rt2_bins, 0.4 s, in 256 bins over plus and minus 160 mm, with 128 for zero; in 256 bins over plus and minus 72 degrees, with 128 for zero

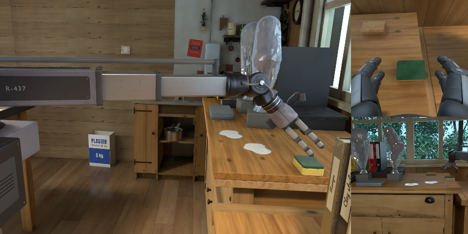R 264 -939 95, -1 -71 -70, -100 1 0, 120, tips 18 -68 147, 18 68 147, -18 68 147, -18 -68 147. Camera -643 -578 376, 97 6 -23, 7 -100 2

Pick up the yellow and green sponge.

0 128 128 103 128 128 128 12 128 128 128 128 128 128 128 128 128 128 128 128
